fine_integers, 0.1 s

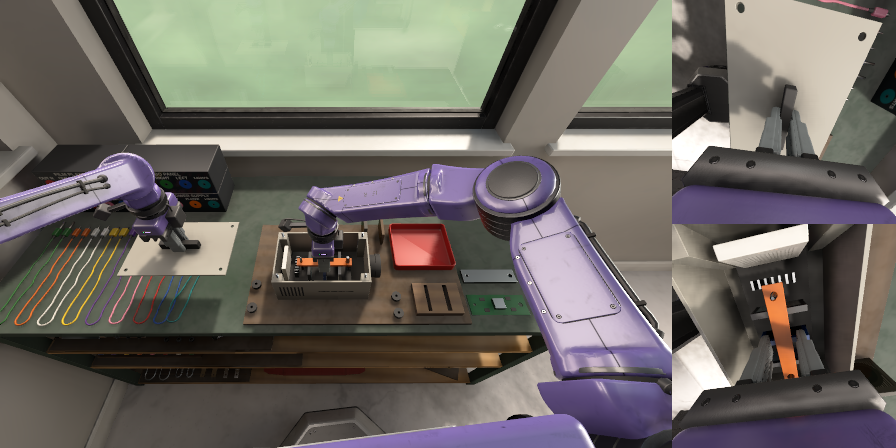R 514 -16 85, 0 0 -100, 100 -9 0, 35. L 537 319 180, 0 0 -100, 100 -9 0, 13. Base. Head -6 52. Camera 126 -7 727, 62 -6 -78, -10 -100 0
51368,-1625,8500,23201,21173,70,3498,53718,31906,17961,23220,21153,2,1336,0,0,0,-999,8996

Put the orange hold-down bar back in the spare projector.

51383,-1613,9385,23202,21169,74,3497,53707,31893,18036,23219,21152,7,737,0,1,0,-994,8996
